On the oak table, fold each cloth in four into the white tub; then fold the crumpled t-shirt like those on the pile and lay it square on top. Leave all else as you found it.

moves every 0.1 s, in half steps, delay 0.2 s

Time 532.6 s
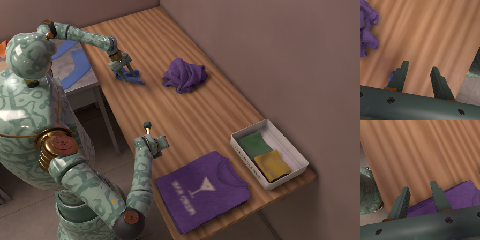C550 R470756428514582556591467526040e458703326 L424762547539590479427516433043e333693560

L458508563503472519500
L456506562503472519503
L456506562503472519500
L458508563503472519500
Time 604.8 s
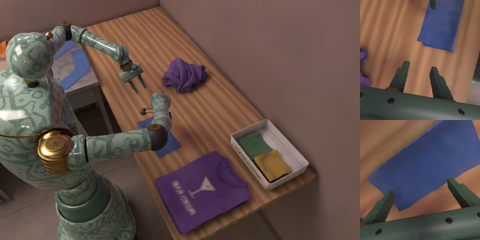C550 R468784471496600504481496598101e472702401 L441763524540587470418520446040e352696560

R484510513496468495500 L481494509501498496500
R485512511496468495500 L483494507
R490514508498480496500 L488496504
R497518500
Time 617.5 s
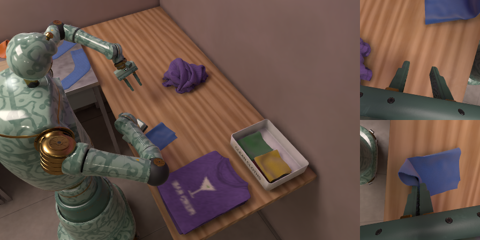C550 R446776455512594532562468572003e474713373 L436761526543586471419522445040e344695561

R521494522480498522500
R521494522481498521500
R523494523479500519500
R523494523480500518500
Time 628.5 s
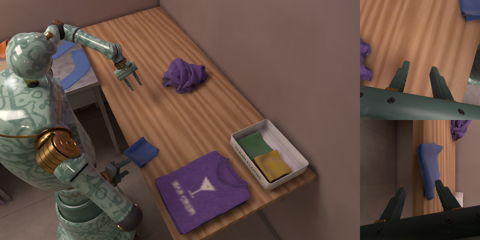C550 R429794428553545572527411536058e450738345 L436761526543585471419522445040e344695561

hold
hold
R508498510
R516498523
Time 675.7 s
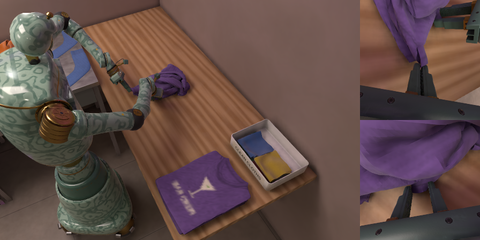C550 R456795540511588546597500478030e444728444 L420786547554580472509462408002e340699590

hold
R501498498500500500492
hold
hold
hold
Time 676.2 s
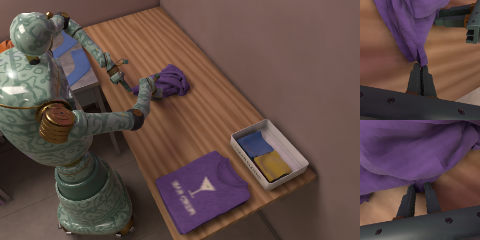C550 R456795540510588546597500478019e445728444 L420786547554580472509462408002e340699590

R498500499501500498495
hold
R498500499500500500500
hold
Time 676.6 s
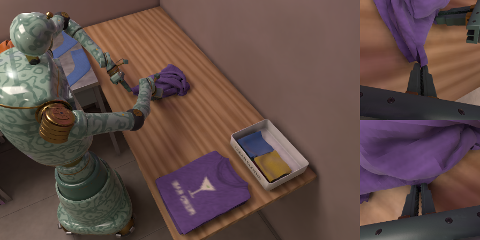C550 R456795539511588546597500478007e445728444 L420786547554580472509462408002e340699590

R500498500500500500495
R500498500
hold
hold
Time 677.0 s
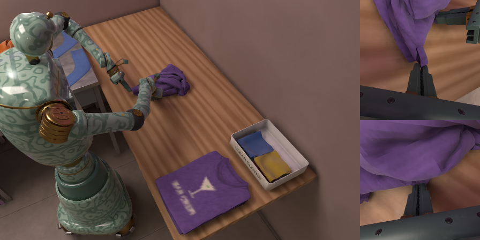C550 R456795539511588546597500478002e445728444 L420786547554580472509462408002e340699590

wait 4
R499494487 L499494502
R497490473 L498490503502502501500
R496488468 L496486502
R496488468 L498486503503500500500
R497488469 L497488505503500500500
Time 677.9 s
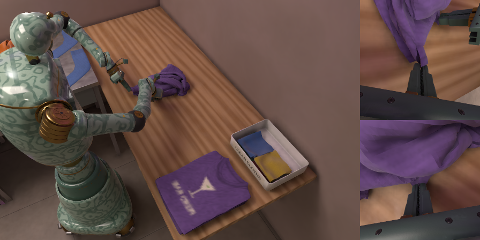C550 R456794537511588546597499477002e447729441 L420785547553580472509462408002e339698590

R497488469e520494468 L497488505502500501500
R497488469 L498486503503500502500
R497484466 L498484503
R504470456502500501500 L501472506507504500500
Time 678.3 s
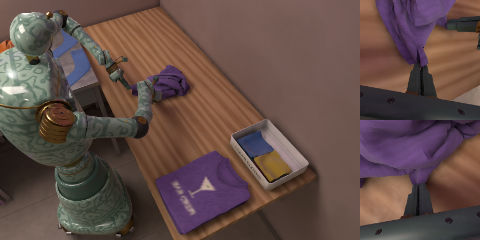C550 R455791530511588546597500477002e451729434 L420783548553580474509464407002e338697591

R512454448503502500500 L505460506511508498500
R516448443504504498500 L510454507513508495500e496474502
R517448441506504499500 L511452508513508495500
R517448441 L510452510515508496500
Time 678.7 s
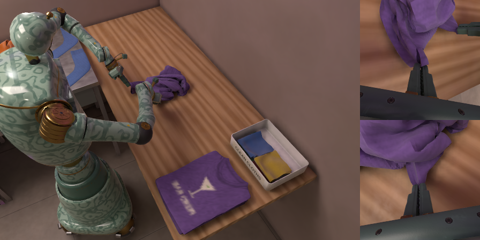C550 R456785521511588547597500477002e456727424 L420777549552582476507469405002e337693591

R516446443503502500500 L510452510515510496500
R516446443504504498500 L511452508515510496500
R517446441506504499500 L510452507512508496500
R517446441506504499500 L510452507512508496500
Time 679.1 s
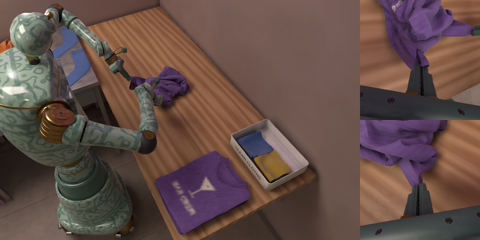C550 R459776511513586549597500475002e461723410 L422768551554582481501477403002e336688591

R517446441 L509452509515508496500
R517446441504504498500 L510452510515508496500
R516446443506504499500 L511452508514508498500
R516446443 L511450508514510498500
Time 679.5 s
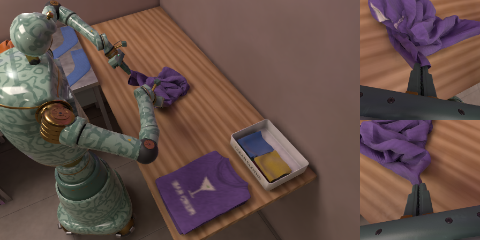C550 R463763497515584552596500472002e463717396 L425757553555582487493488401002e334685591

R517444444504502498500 L511450508513508495500
R523440450507504497500 L511446508507506493500
R528436461507504497500 L511442508502504494500e488480499
R531432466507504497500e493476475 L513440506500504493500e488478496
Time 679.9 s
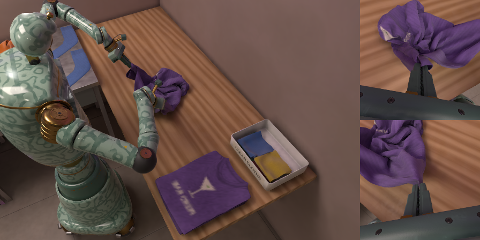C550 R467752485517582555595500470002e462710382 L427747555557582491487499401002e334681591

R530432467507504497500e493460461 L514442508499504492500
R529434466508504499500 L514442508499504492500
R530428465508504499500 L515438506499504492500
R528432463507504497500 L512440504499504492500
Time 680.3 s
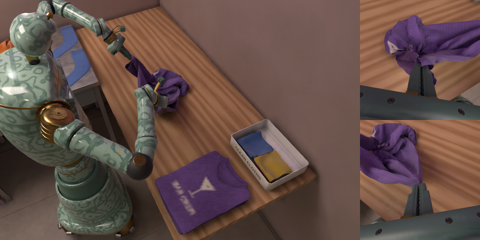C550 R473739477521579558594500467002e461703373 L430735557560579490484500401002e331677590

R530432465508504496500 L513440506499504492500
R530432467508504496500 L514440508499504492500
R530432467507504497500 L514440508499504492500
R529434466507504497500 L513440506499504492500
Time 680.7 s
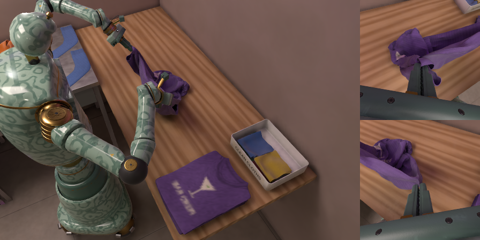C550 R479724470524575562593500465002e457695365 L433722558565575487481500402002e329675590

R527436468507504497500 L513444506499504492500
R518458478506504499500 L508464503
R506484492503502500500 L502486501
R500498500
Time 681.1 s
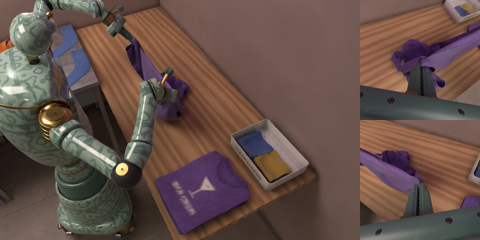C550 R485712464526572564593500462002e454691359 L435712560568572485479500402002e329673590

hold
hold
hold
hold
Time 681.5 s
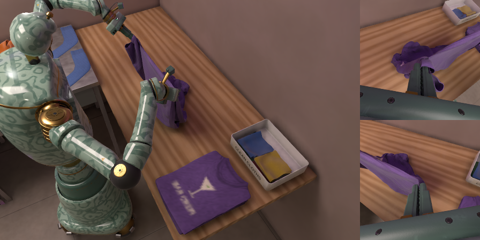C550 R486709462527571565592500461002e454690359 L436709560569571484478500402002e329672589

hold
hold
hold
hold
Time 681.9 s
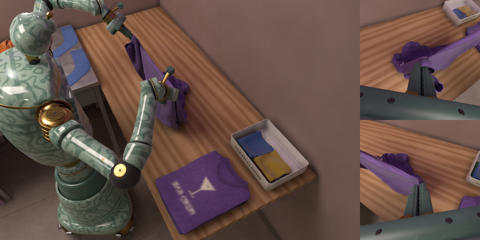C550 R486709462527571565592500461002e454690359 L436709560569571484478500402002e329672589

hold
hold
hold
hold
hold
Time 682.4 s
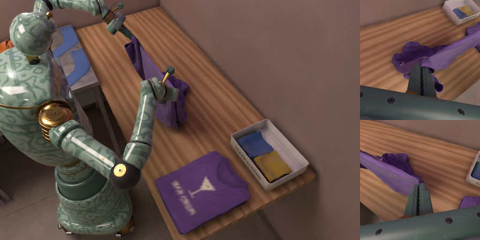C550 R486709462527571565592500461002e454690359 L436709560569571484478500402002e329672589

R502474487503502500500 L498466499500498497500
R506450475504506498500 L495436497499496494500
R506438467505506496500 L492420494500494493500
R505440469505506496500 L492422497500494493500
R508440471507506497500 L494422498499494494500e496472492
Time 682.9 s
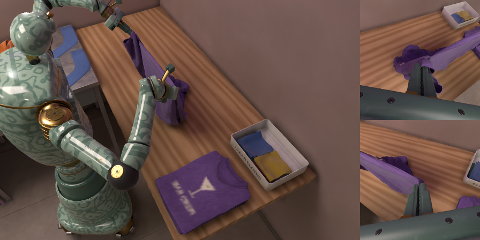C550 R487702459530569566591500459002e453689357 L436700560571569485480500402002e328671589

R509440470506506499500 L494422498499494494500
R507440469506506499500 L495422497499494494500
R506442470505506496500 L493428495499496494500
R505464482 L496452499
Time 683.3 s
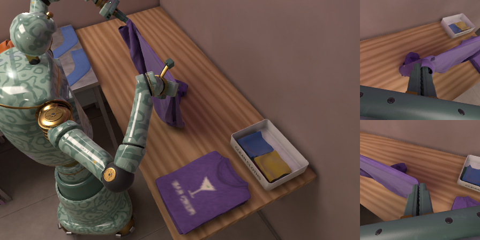C550 R489690453533566568590500456002e450685354 L434684559574566488484500401002e327666588

L497480500501498498500
R500498500
hold
hold
